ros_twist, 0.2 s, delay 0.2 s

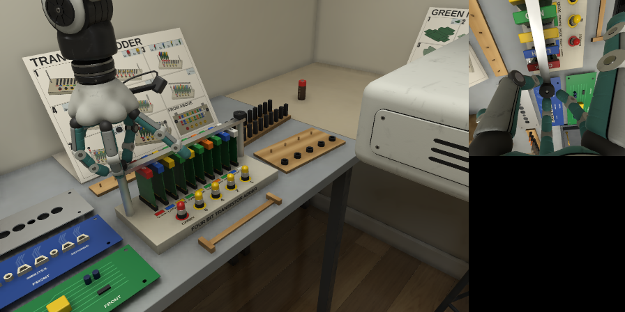R 547 292 138, 0 -1 -100, -47 88 0, 34, tips 0 -25 146, 113 -36 129, 15 21 147, -15 20 147, -113 -37 129. Base. Camera 29 490 441, 64 -58 -50, -69 -72 -4

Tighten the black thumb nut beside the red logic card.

twist: {linear: {x: -0.001, y: 0.002, z: 0.000}, angular: {x: -0.01, y: -0.03, z: 1.99}}
gripper: {position: 0.033}
thumb: {thumb_x: 0.000, thumb_y: 0.000, thumb_z: 0.000}
index: {index_x: 0.000, index_y: 0.000, index_z: 0.000}
middle: {middle_x: 0.000, middle_y: 0.000, middle_z: 0.000}
ring: {ring_x: 0.000, ring_y: 0.000, ring_z: 0.000}
little: {little_x: 0.000, little_y: 0.000, little_z: 0.000}
cmd_vel: {linear: {x: 0.000, y: 0.000}, angular: {z: 0.00}}
